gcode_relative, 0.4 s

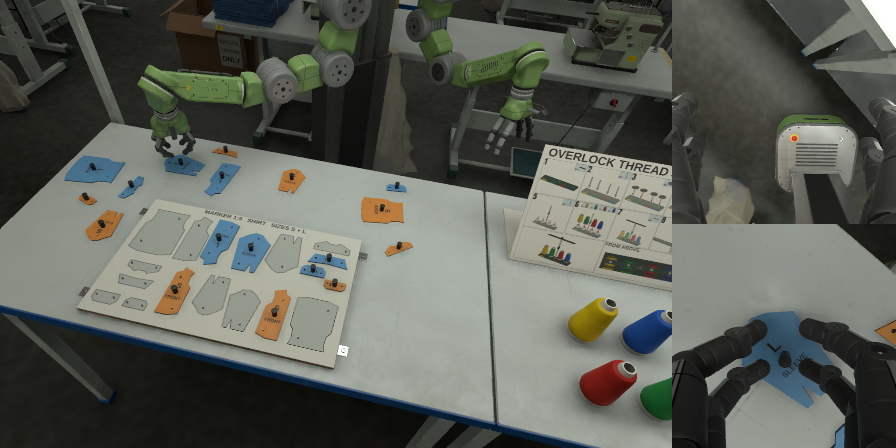R -36 -689 54, -28 3 -96, 12 99 0, 24, tips 18 -20 147, 18 20 147, -18 20 147, -18 -20 147. L 467 194 85, 18 0 -98, 0 -100 0, 126, tips 18 74 147, 18 -74 147, -18 -74 147, -18 74 147. Base. Camera 1004 -854 826, -53 40 -75, 55 84 6

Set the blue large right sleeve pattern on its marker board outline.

T1 G91 G1 X-0.2 Y0.2 Z-10.2 A0.0 B-0.5 C-0.5 S23.6
